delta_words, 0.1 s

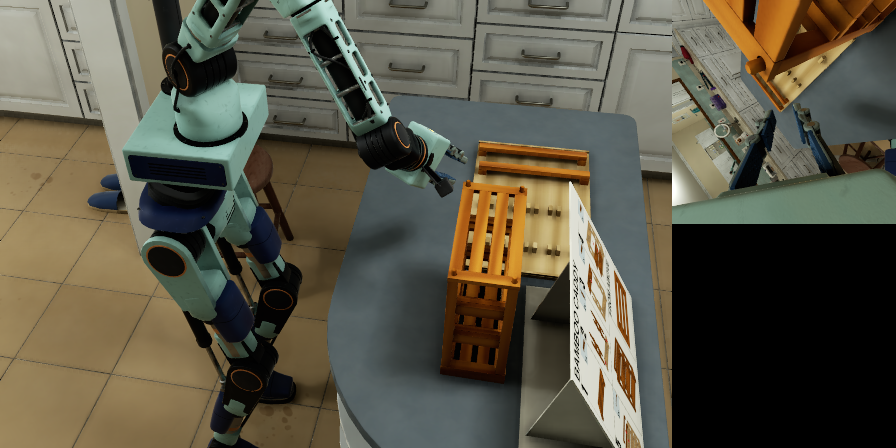R 181 926 1182, 48 65 59, -50 76 -42, 32. Base. Camera 1130, -2 67 74, 100 4 0

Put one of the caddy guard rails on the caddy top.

R right 33 down 5 away 52 tipnear 11 ccw 6 tipleft 5
